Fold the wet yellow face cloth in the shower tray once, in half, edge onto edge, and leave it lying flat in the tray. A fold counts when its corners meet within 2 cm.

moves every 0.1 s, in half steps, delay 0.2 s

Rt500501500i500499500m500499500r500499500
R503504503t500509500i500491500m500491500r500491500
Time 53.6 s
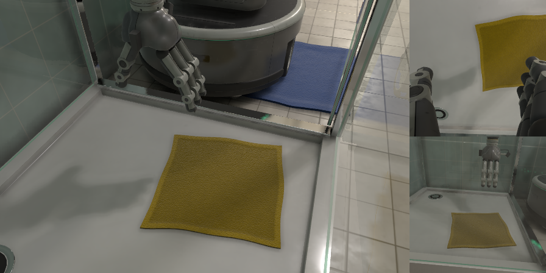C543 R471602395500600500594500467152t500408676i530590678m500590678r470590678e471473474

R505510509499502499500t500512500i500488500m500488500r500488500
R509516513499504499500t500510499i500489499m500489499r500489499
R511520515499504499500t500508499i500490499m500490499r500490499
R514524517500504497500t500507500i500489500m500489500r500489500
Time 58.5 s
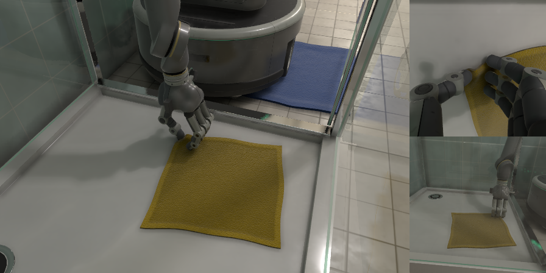C543 R484652410510599496591489460021t500479673i530522677m500522677r470522677e466493453

R506502497497500494500t500502501
R506504497497500494500i500498500m500498500r500498500
R506502497497500494500t500502501i500498500m500498500r500498500
R506502500499500496500i500497500m500497500r500497500
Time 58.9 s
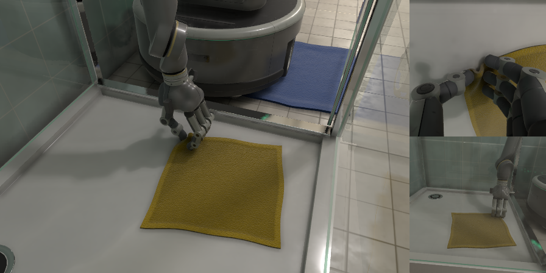C543 R485652409513599494591486461014t500482672i530519677m500519677r470519677e463494454

Rt500502500
R503504500500500497500i500497500m500497500r500497500
Rt500502500
Ri500498500m500498500r500498500
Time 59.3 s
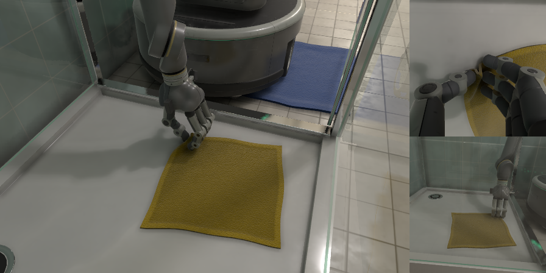C543 R486652409515599493591483461009t500485672i530516677m500517677r470516677e461495455

Ri500498500m500498500r500498500
Rt500501501m500497500
Ri500498500r500498500
Rt500502501m500497499
Rt500502500i500498500m500496499r500498500
R500492500500510500500t500502500
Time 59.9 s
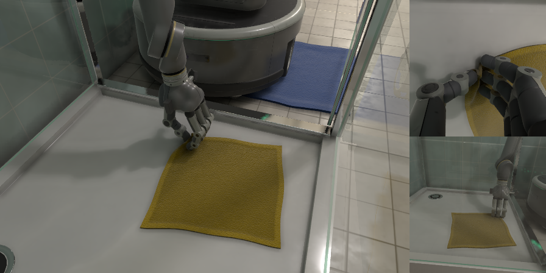C543 R486652409516599493590483461005t500487672i530513677m500515677r470513677e460495455

R500474497503524500500t500502500i500498500m500495499r500498500
R498454489503532500500
R494438479501534501500t500503500i500498500r500498500
R490432463501534501500t500504499m500495498
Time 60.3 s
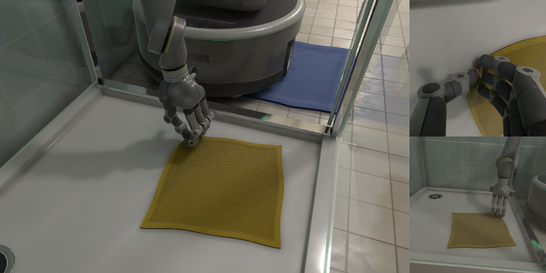C543 R486648409515599492585483450004t500487673i530511677m500515678r470511677e462493456

R486434450503534500500r500498500
R484444441503534500500t500504499i500498500m500493499
R481452433503534500500
R480462426501534501500t500504499m500493498r500499500
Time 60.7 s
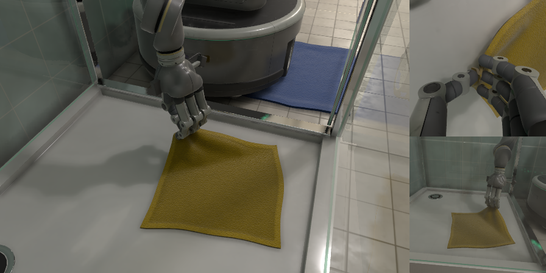C543 R484633399511599490569485429004t500488673i530510677m500515678r470509677e467484462

R479472421501534501500t500505498m500493497r500498499
R479484419501534501500t500506498i500499499
R476492419503534503500m500492497
R477502420503534503500i500499500
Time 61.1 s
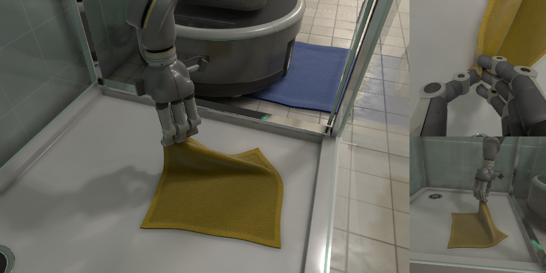C543 R478626380508599489545487412003t500488674i530508676m500515679r470508676e473486457

R477512420501534501500
R479524421501534501500
R478534424500534503500
R481546433500534503500
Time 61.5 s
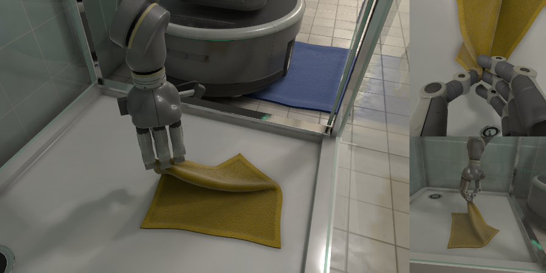C543 R473628362504599491520490403003t500489674i530507676m500515679r470507676e477497446

R484556441500536503500
R489562456499534501500
R492560471499530501500
R495548486500522503500
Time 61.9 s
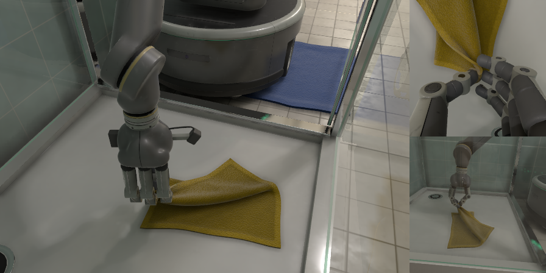C543 R470638350500600492496492400003t500489674i530507676m500515679r470507676e480510437

R500532494499510501500
R499518499
hold
hold
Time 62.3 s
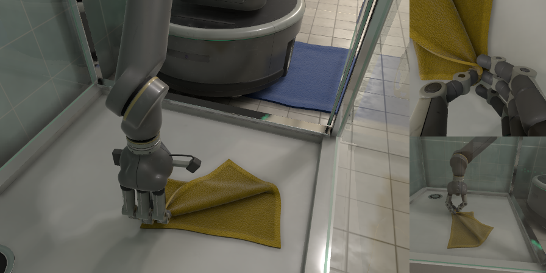C543 R469647347499600492483492402003t500489674i530507676m500515679r470507676e482520432

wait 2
Rt500504499i500501500m500493498r500501501
Rt500499500i500505501m500497498r500505501
Rt500494502i500509502m500501499r500508502
Rt500492501i500509501m500502499r500508501
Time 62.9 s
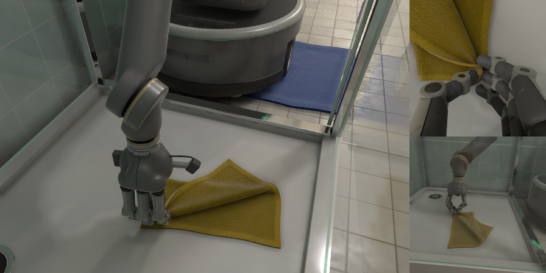C543 R469648347498600491484491402003t500489674i530508676m500515679r470508676e482521432

Rt500492502
Rt500496501i500501501m500501500r500502501
Rt500495500i500504500m500504500r500505500
R500500497t500499500i500501500m500501500r500501500
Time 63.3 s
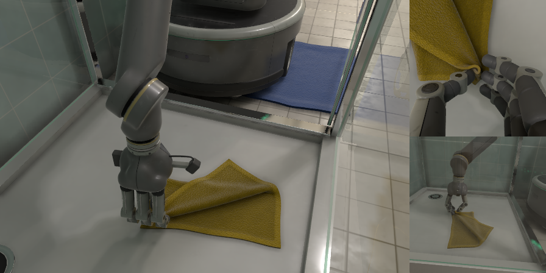C543 R469648347498600491483491402011t500482676i530516678m500516678r470516678e482521432

R499494496t500494500i500507500m500506500r500506500
R500484497t500498500i500501500m500501500r500501500
R504472502t500491500i500509500m500509500r500509500
R511462512t500491500i500510500m500510500r500510500
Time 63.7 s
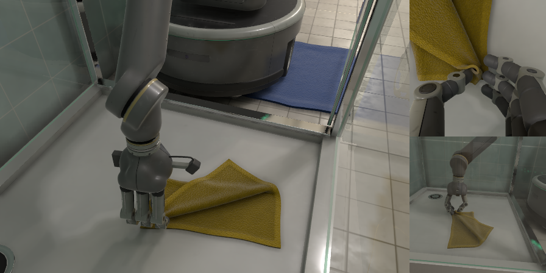C543 R469647347498600491483491402020t500477676i530521678m500520678r470520678e482520432

R526456528500504500500t500492500
R547456547500510500500i500504500
R560464561501512499500
R566474567501514499500
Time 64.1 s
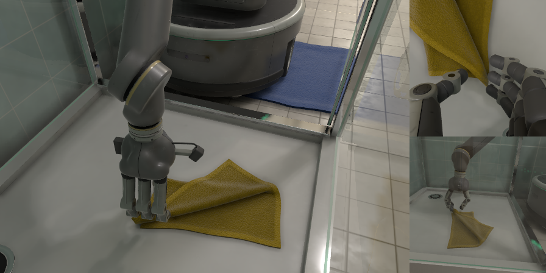C543 R473639351498600491481491402038t500469676i530530678m500530678r470530678e486508437

R568484570503514500500
R571490573503514500500
R571496573501514501500
R570500572500514500500
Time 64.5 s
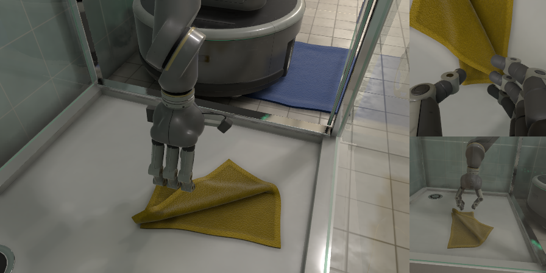C543 R486633364498600491472491404040t500468676i530530678m500531678r470530678e493497442

R566502567501514499500
R556506560503512500500
R546510550503512500500
R538510538501514499500
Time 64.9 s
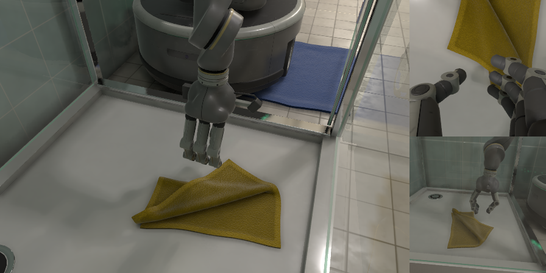C543 R503633382497600491461491409040t500468676i530530678m500531678r470530678e506487450

R523506522500510500500
R508502509500504500500
hold
hold
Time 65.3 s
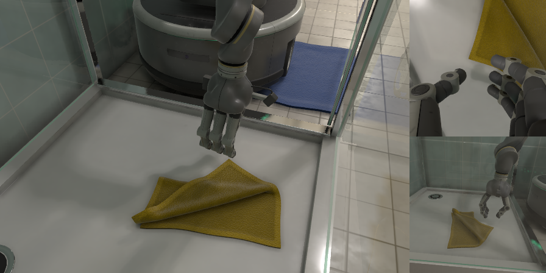C543 R510635389496600492453491412040t500468676i530530678m500531678r470530678e511485451

R500502497
R496516487
R494534476
R494550476
